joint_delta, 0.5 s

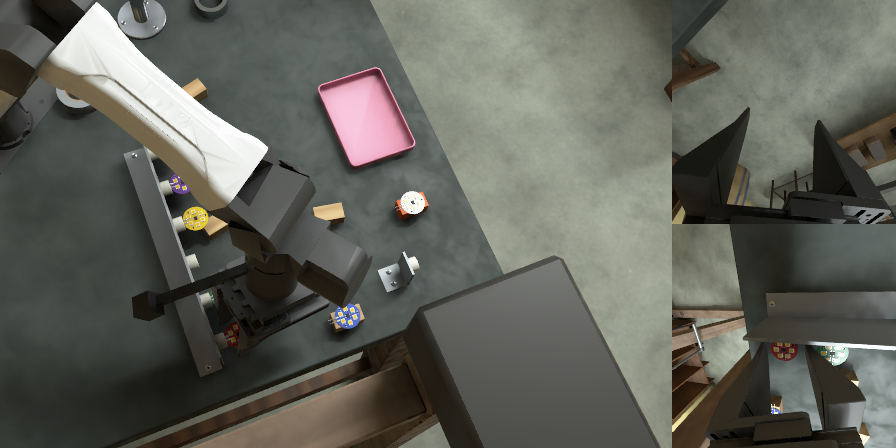R joints -3 31 87 57 103 -63, 454 -397 836, 6 -23 -97, -85 49 -17, 41. L joints 0 28 72 83 89 4, 399 291 913, -5 -2 -100, -7 100 -1, 75. Camera 599 -540 1717, -11 34 -94, 88 47 6

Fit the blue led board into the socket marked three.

R524527393584500519503
